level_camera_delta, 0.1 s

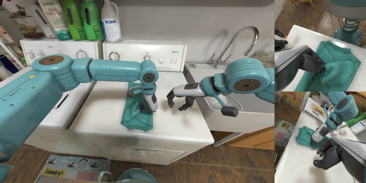R 171 333 232, 1 100 -1, -82 1 57, 22, tips 15 28 124, 21 65 125, 4 66 125. L 24 407 264, -45 86 22, -78 -50 38, 0, tips 13 -43 124, 22 -50 126, 6 -50 125. Base. Camera 1356, 0 72 70, 100 0 0

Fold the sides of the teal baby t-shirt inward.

R500500500500500500501t500499500i500500500m500500500 L504500498t507467482i496524488m499511493 B500500500
